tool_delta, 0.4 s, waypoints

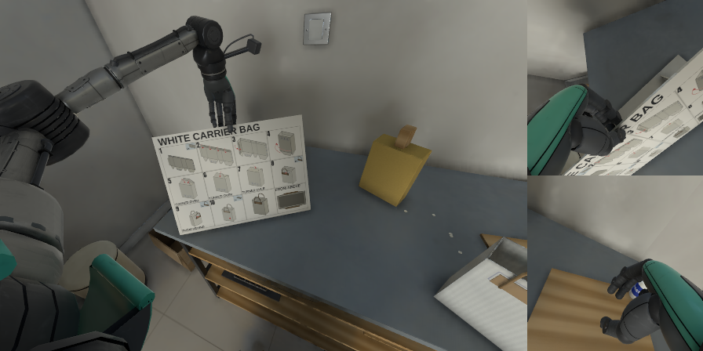R 617 357 84, -3 95 31, 51 -25 82, 34, tips 15 22 124, 24 71 125, 6 71 125, -10 40 66, -21 39 60. L -114 263 509, 1 89 -46, 3 -46 -89, 0, tips 16 -40 124, 21 -54 125, 5 -52 126, -13 -53 120, -28 -50 109. Base. Head 30 34. Camera 530, -5 66 75, 100 8 0

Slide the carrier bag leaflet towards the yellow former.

R500500500500500500499t500501500i500500500r500500500l500500500 L637569534500475550500t501481492i499512496m500507497r500500500l501501500 B500500500
